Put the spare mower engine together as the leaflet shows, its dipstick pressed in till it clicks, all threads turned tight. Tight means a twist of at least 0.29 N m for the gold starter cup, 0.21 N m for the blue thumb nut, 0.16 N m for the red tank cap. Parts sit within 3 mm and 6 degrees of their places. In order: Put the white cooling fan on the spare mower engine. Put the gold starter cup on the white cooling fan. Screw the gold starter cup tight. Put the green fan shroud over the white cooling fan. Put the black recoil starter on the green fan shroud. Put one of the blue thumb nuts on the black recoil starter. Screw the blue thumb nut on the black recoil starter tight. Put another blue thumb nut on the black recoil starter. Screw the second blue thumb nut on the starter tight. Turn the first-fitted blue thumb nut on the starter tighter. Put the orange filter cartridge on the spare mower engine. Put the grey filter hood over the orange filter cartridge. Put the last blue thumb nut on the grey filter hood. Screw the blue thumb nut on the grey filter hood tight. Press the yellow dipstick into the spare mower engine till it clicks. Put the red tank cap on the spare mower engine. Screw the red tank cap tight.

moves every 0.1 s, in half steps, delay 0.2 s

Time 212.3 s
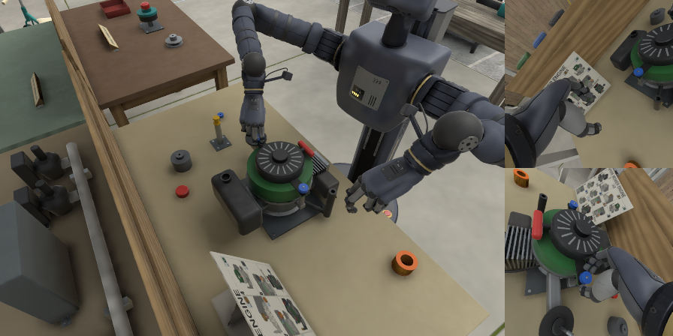C550 R497670432500600500503500400032t515523624i524571625m506570625r490540566l478539559e487615535 L557641347500600500597500523058t515490625i524417626m506417625r490460566l478461560e655622354

R498502502500406500500
R500502500500408500500t500505500i499495500m500495500
R502502498500428500500
R500504498500454500500t501507499i499497499m500497499r500500499
R500502500500478500500t500502500i500497500m500497500r499500500
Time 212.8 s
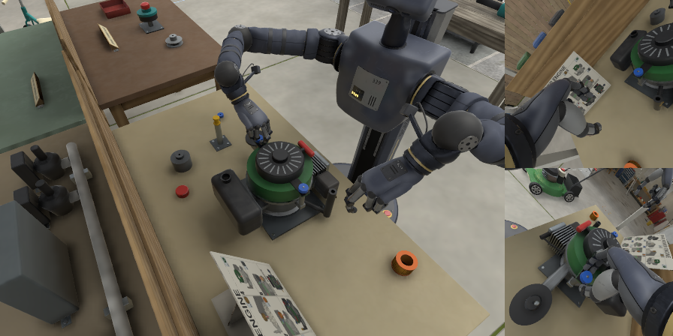C550 R497670432500600500576500435028t515525624i524568625m506568625r490540566l478539559e482634524 L557641347500600500597500523058t515490625i524417626m506417625r490460566l478461560e655622354

Rt500503500i500501500m500496500
R500500500500502502500t500498501i500502501m500499501
Rt501508498i500498499m500498498r500500499
R500500502500502500500t502516495i499493498m500494497r501500497l501501498
Rt501512496i500494498m500495497l501501497
